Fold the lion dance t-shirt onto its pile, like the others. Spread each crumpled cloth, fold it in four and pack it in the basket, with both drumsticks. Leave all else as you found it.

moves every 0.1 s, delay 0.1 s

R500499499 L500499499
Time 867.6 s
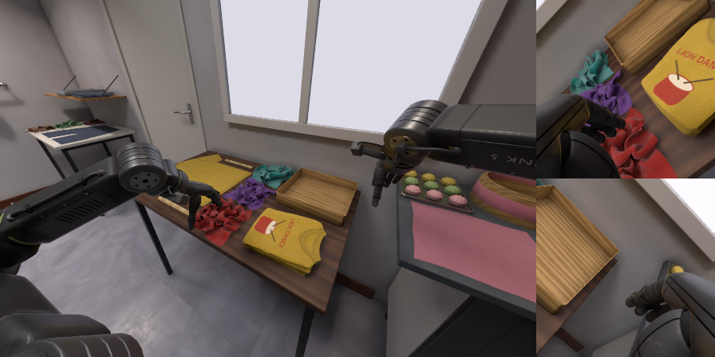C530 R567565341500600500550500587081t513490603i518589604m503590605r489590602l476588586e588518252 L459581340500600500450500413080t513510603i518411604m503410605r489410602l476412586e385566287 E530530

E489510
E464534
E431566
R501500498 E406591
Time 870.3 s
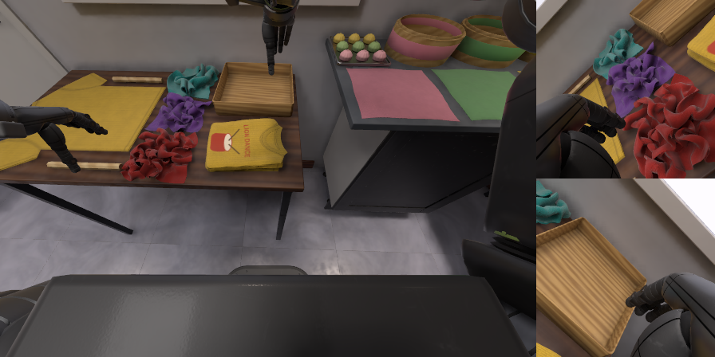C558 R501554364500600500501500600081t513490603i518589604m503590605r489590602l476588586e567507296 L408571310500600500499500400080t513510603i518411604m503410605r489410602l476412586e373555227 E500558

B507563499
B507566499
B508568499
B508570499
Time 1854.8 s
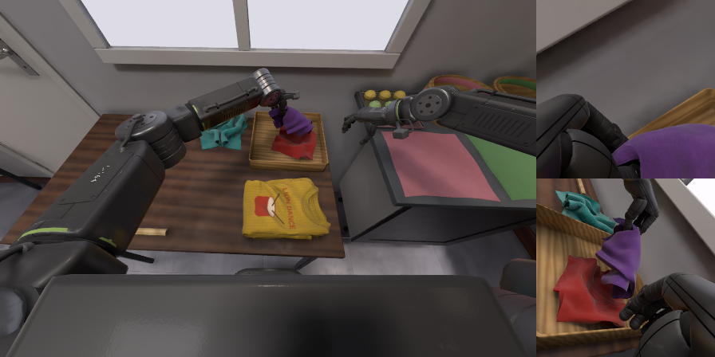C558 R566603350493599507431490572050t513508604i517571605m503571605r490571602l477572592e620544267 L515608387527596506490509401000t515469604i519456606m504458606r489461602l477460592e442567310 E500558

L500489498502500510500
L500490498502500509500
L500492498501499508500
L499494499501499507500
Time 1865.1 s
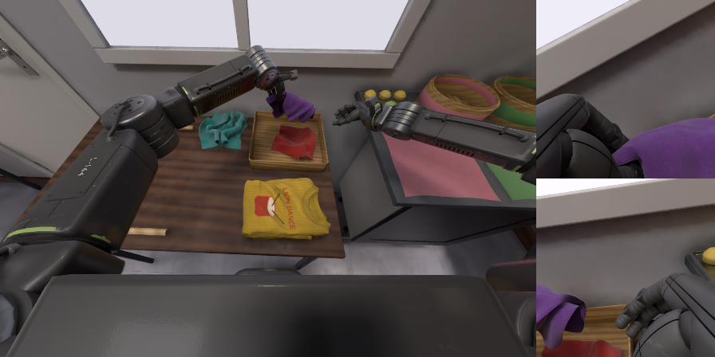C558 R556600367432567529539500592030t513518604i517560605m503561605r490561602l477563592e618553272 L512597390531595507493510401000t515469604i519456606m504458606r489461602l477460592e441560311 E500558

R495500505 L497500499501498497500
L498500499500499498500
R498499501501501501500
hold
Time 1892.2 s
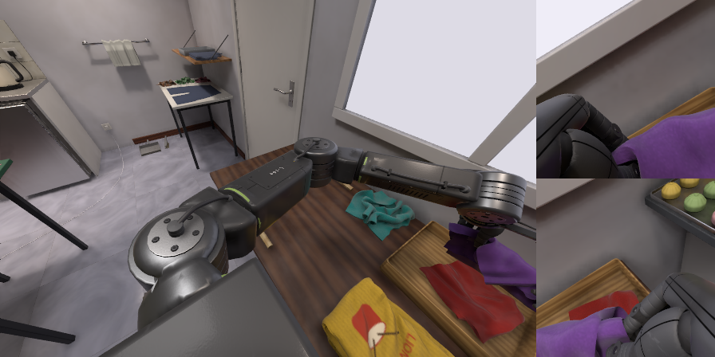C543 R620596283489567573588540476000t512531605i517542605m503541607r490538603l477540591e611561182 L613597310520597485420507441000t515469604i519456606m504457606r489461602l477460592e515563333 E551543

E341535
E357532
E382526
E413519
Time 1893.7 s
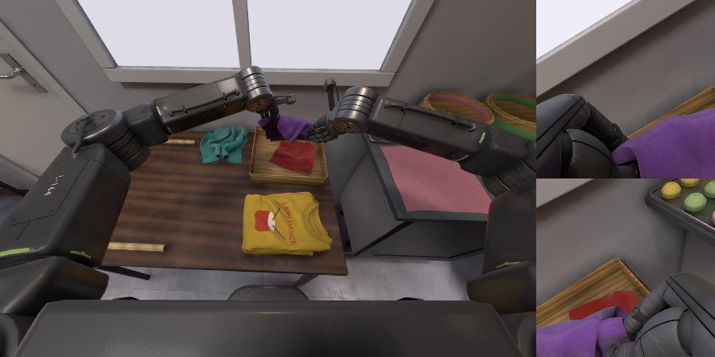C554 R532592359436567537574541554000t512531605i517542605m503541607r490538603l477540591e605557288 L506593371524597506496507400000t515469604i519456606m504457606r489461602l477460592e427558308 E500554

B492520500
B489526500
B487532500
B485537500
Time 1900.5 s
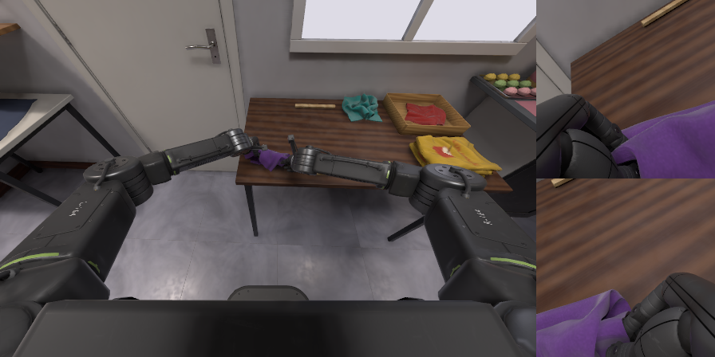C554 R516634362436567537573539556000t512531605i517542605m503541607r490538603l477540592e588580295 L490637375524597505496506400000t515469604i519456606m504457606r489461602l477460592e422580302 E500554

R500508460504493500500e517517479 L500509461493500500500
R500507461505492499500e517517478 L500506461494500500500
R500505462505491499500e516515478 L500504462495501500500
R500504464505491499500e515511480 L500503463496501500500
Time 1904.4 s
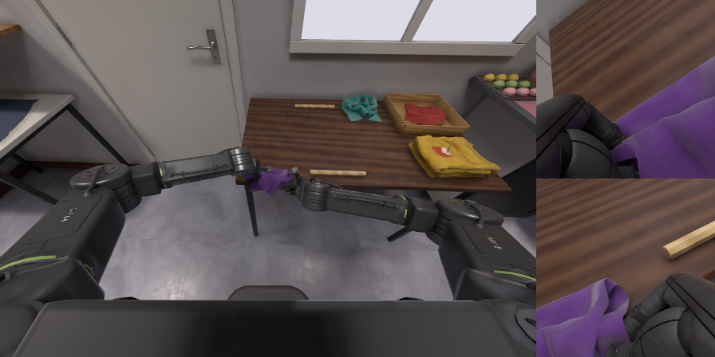C554 R515638340432566532566535567000t512531605i517542605m503541607r490538603l477540591e598591282 L490642352515598491496491400000t515470604i519455606m504458606r489461602l477460592e416582299 E500554

R500499508 L500502509
R500499504499501500500
hold
hold
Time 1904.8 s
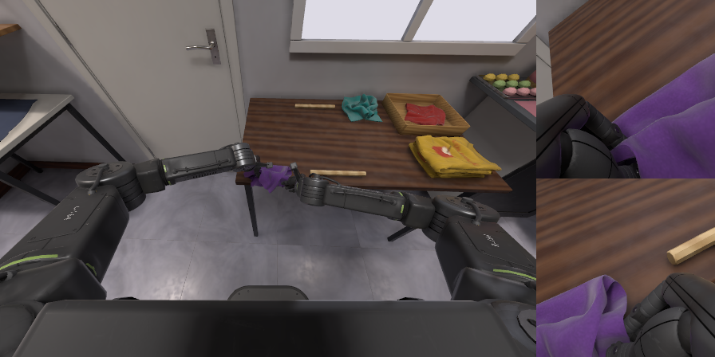C554 R515638343433567533567535565000t512531605i517542605m503541607r490538603l477540591e596590283 L490642355514599490496491401000t516469604i519455606m504458606r489461602l477460592e418582300 E500554

hold
hold
L499503499t500479491i498515494m500506497r500498500l499498500
L499504498t498494497i499499499m499494499r499490501l497490502
Lt497511500i499486500m499481499r499476502l498477501
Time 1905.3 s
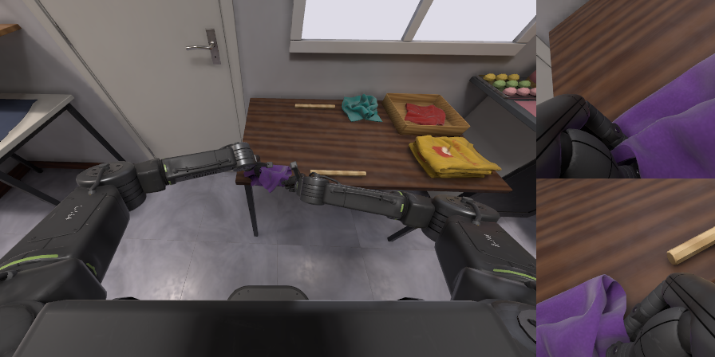C554 R515638343433567532567536565000t512531605i517542605m503541607r490538603l477540591e596590283 L490642356514599490496491401001t516469604i520455606m504457606r489460602l477459592e418582300 E500554

Lt496518500i498481499m499479499r500480500l500477500
L500502497t497521501i498482499m500481500
Lt499512500i499487498m500485500r502490498l502493498
L500501497t500504500i499492498m500488500r501490498l501497499
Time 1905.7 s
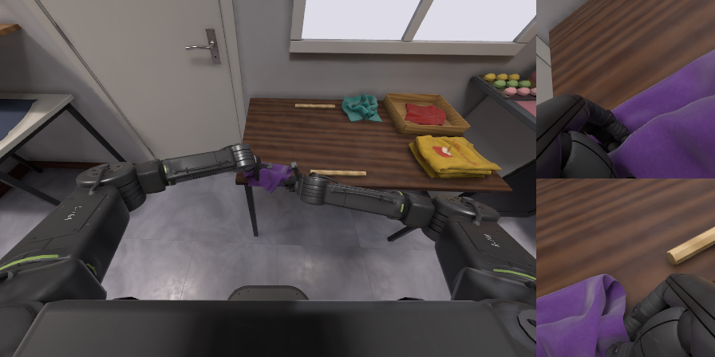C554 R515638343433567532567536565000t512531605i517542605m503541607r490538603l477540592e596590283 L490643355514599491496491400032t513484604i518438606m503440604r489440603l476436593e418582300 E500554

Li499495499m500490501
L499501497t500499500i500500501r500498500
Li500503501m500494502r500502501
L499502497t500494500i501503501m500497502r500505501l500502500
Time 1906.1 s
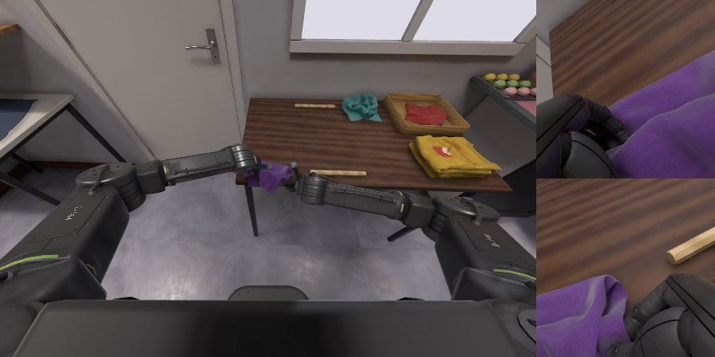C554 R515638343433567532567536565000t512531605i517542605m503541607r490538603l477540591e596590283 L490643355514599491496492400044t513488604i517431604m504432603r490431601l477433592e417582299 E500554

L500502497t501489499i500504500m500501501
L500502497t501484498i500506500m500503501
Lt501488498m500504501r500503500l500502500
Lt500496499r500504500l500503500
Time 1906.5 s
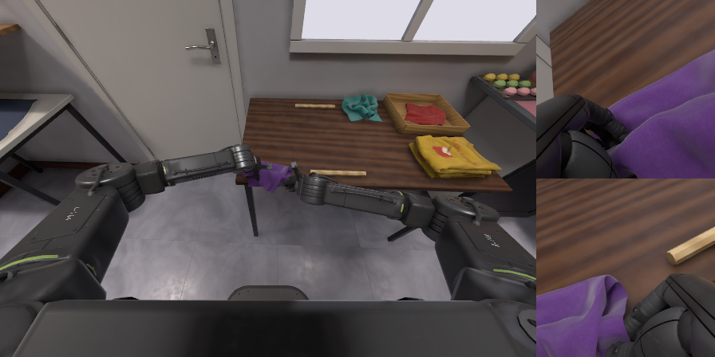C554 R515638343433567532567536565000t512531605i517542605m503541607r490538603l477540591e596590283 L490642355514599491496492400027t513475603i517437605m504432604r490436602l477435592e417582299 E500554

Li500502500m500504501r500505500l500505500
L499502497t499503501
Lt499504501i501500500l500503500
Li500499500r500502500l500502500
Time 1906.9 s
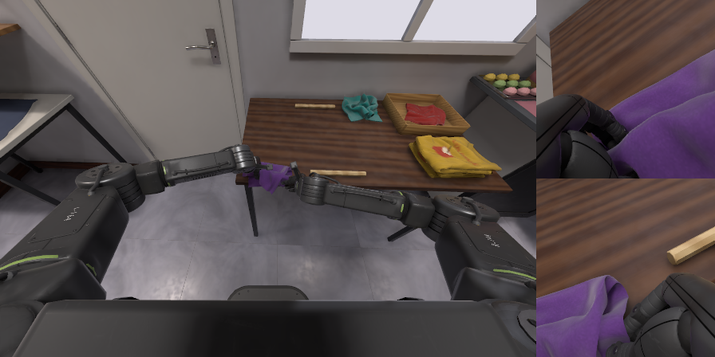C554 R515638343433567532567536565000t512531605i517542605m503541607r490538603l477540591e596590283 L490642354514599491496492400023t513474603i517440605m504437604r490441602l477439592e417582299 E500554

Lt500502501
Lt500502501
L499497497500500500500
L499491496501500500500l500501500
L498483495503500500500e493492500
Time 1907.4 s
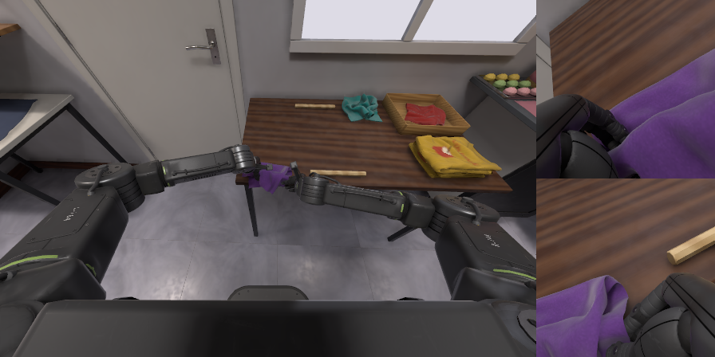C554 R515638343433567532567536565000t512531605i517542605m503541607r490538603l477540592e596590283 L490642354513599491495492400027t513478604i517439605m504437605r490443602l477441592e417582299 E500554

L497476494505500500500r500501500e490489500
L497472492508500499500
L496470489509500499500
L496470486510500498500
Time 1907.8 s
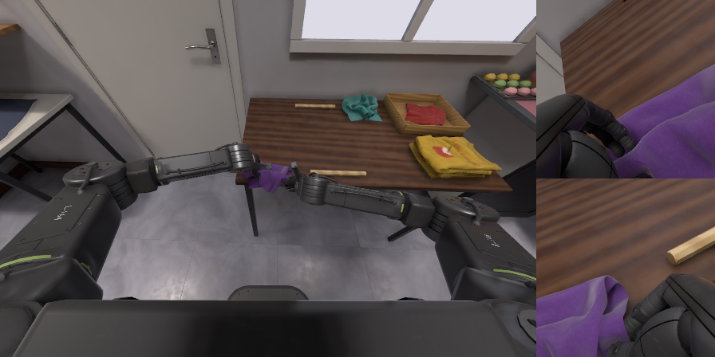C554 R515638343433567532567536565000t512531605i517542605m503541607r490538603l477540592e596590283 L489636352514599497496497400027t513478604i517439605m504437605r490443602l477442592e414580299 E500554

L496471485510500498500
L496474484510500497500t500507500i500497500m500499500r500492500l500492500
L496479485510500497500t500509500i500495500m500497500r500491500l500491500
L498485488r500492500
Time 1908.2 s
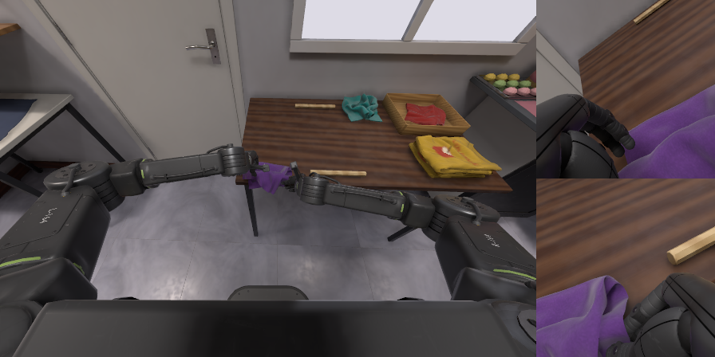C554 R516638343433567532567536565000t512531605i517542605m503541607r490538603l477540591e596590283 L488627349516598508496508400031t513481604i517437605m504437605r490440602l477437592e409578297 E500554

hold
Ll500499500
hold
hold
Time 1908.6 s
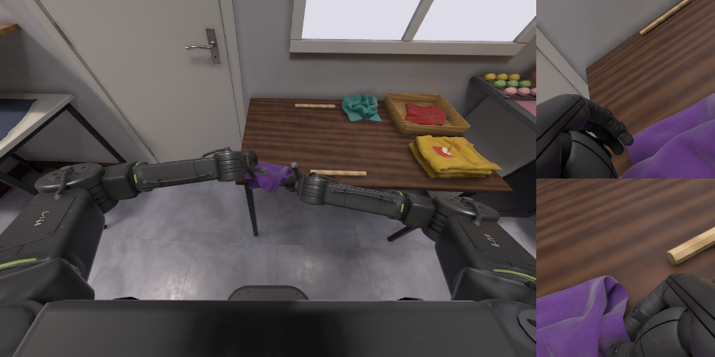C554 R515638343433567532567536565000t512531605i517542605m503541607r490538603l477540592e596590283 L488624347518598512496513401040t513487604i517434605m504434605r490434602l477432592e406578295 E500554

L499501497503500501500t500498500i500501500m500501500r500501500l500501500
L498503494506500501500t500495500i500505500m500505500r500505500l500504500
L498505491509500502500t500495500
L497506489511500502500t500495500i500505500m500505500r500505500l500505500
L497506488513500502500t500498500i500501500m499500500e497510493
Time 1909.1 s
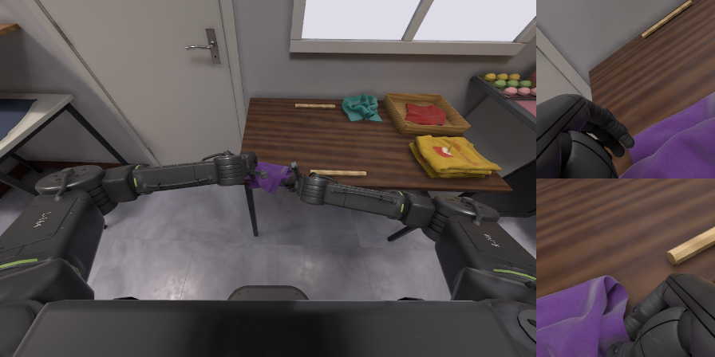C554 R515638343433567532567536565000t512531605i517542605m503541607r490538603l477540592e596590283 L487625346517597516496517402033t513483604i517438605m504438605r490438602l477435592e406579294 E500554

L497507487514499502500t501490498i500505499m500502499e497511492
L498509487516499502500t500499500i500501500m500501500e499513492
L498510486517499502500t500492498i500504499m500503499
L498511486518499502500t499504501i500499501m500501501
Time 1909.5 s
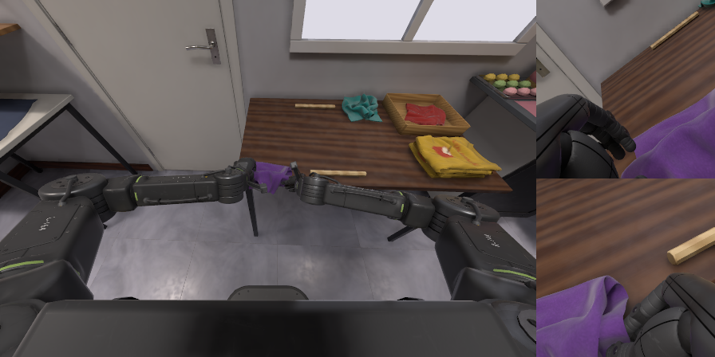C554 R516638343433567532567536565000t512531605i517542605m503541607r490538603l477540591e596590283 L486627343515595528496529404024t513477604i517441605m503440605r490440602l477438592e405583292 E500554

L499512486519499502500
L500513487519499501500e503527485
L500514488520499501500e504532480
L500515488521499501500e505535476
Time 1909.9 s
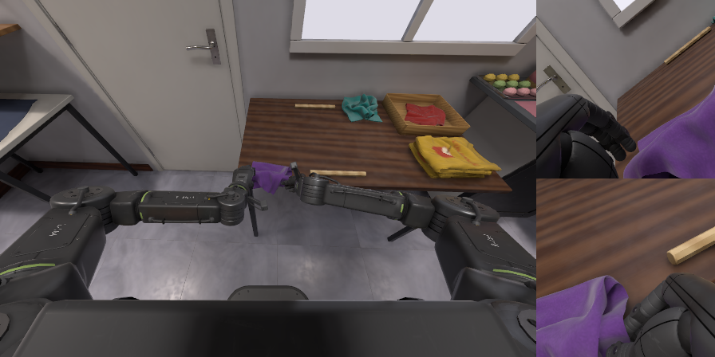C554 R516638343433567532567536565000t512531605i517542605m503541607r490538603l477540591e596590283 L486631340512587547496548412026t512480604i517441606m504441606r490441602l477439592e405589288 E500554

L500516488521499501500e506536473
L500518487522499501500e507536471
L500519488522499501500e509535470
L500519489522499500500e511533471
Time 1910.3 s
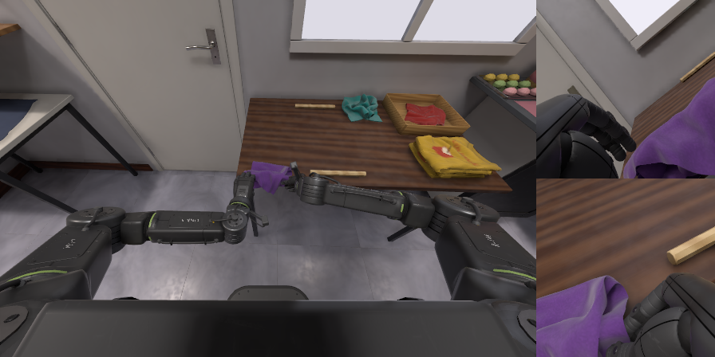C554 R516638343433567532567536565000t512531605i517542605m503541607r490538603l477540591e596590283 L486634338511577563497564423026t512480605i517441606m504441606r490441602l477439592e407599281 E500554

L501518490522499500500e513530472
L500518492522499500500e515528473
L501517493522499500500e517526475
L501516495521498501500e520524477
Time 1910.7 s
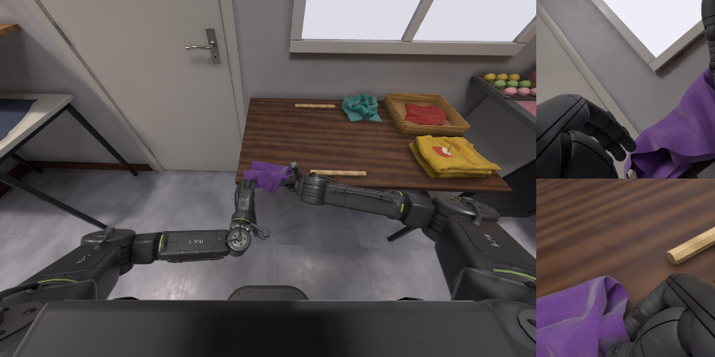C554 R516638343433567532567536565000t512531605i517542605m503541607r490538603l477540591e596590283 L486640335510558581498581442026t512480605i517441606m504441606r490441602l477439592e410609272 E500554

L501515497520498501500e522523480
L501514499519497501500e525521483
L502514501518497500500e527519485
L503512502517497500500e530519485
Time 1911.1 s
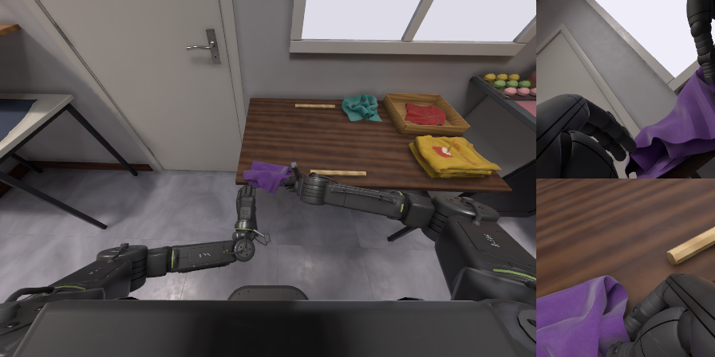C554 R515638343433567532567536565000t512531605i517542605m503541607r490538603l477540592e596590283 L486644335507540591498592460026t512480605i517441606m504441606r490441602l477439592e416616266 E500554

L504511503516497500500e533519483
L503510503515497500500e534518481
L503510503514497500500e535516481
L503508503512497500500e535514483
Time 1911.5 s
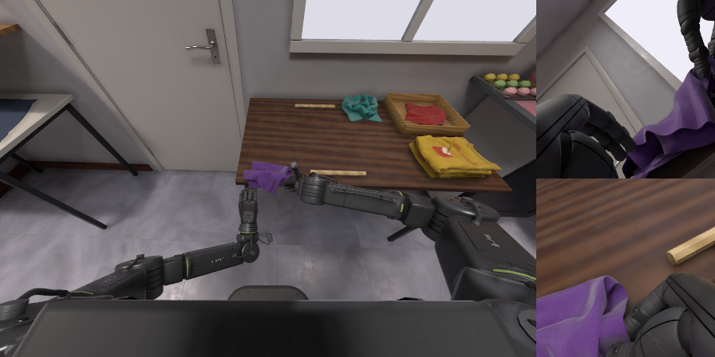C554 R515638343433567532567536565000t512531605i517542605m503541607r490538603l477540591e596590283 L487647336504523597500597477026t512480605i517441606m504441606r490441602l477439592e425622261 E500554

L502508503510497500500e533511485
L501506501e524507489
Le514504494
L500502499
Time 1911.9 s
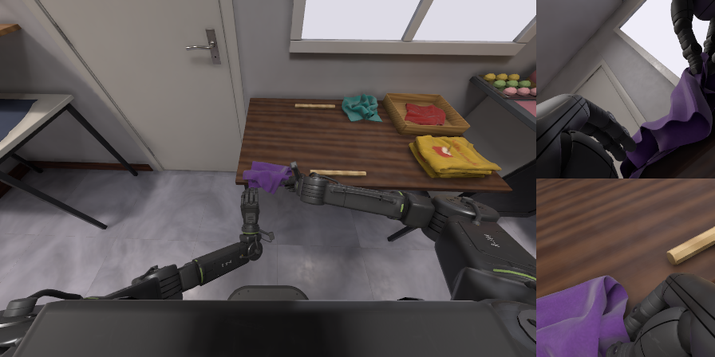C554 R515638343433567532567536565000t512531605i517542605m503541607r490538603l477540591e596590283 L487649338501511599500599489026t512480605i517441606m504441606r490441602l477439592e435625256 E500554

R499499499
hold
hold
hold
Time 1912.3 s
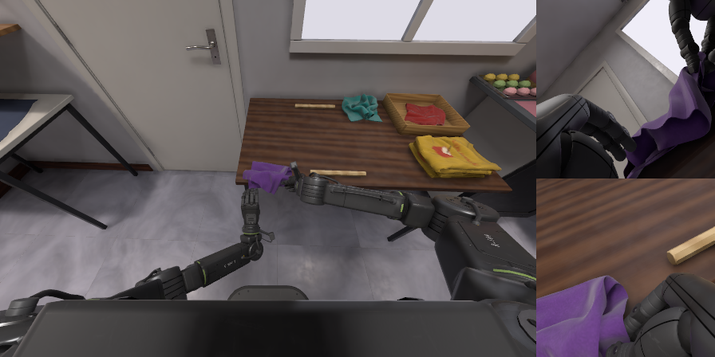C554 R515638343433567532567536565000t512531605i517542605m503541607r490538603l477540591e596590283 L487650337501510599500599490026t512480605i517441606m504441606r490441602l477439592e437626255 E500554

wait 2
L500499502
L500498505e504501500
L500498509e507501501
L500498511e508501501
